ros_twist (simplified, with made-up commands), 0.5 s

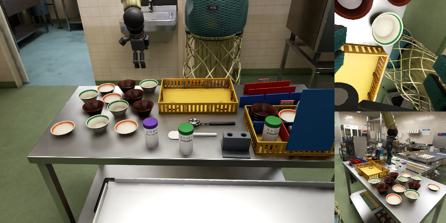R 644 -300 226, -40 -7 -91, -90 -14 41, 112. Base. Camera 1756 103 697, -80 -21 -56, -22 97 -4

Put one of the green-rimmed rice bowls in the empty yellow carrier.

twist: {linear: {x: 0.001, y: 0.006, z: -0.017}, angular: {x: 0.00, y: 0.00, z: 0.05}}
gripper: {position: 0.072}
cmd_vel: {linear: {x: 0.000, y: 0.000}, angular: {z: 0.000}}
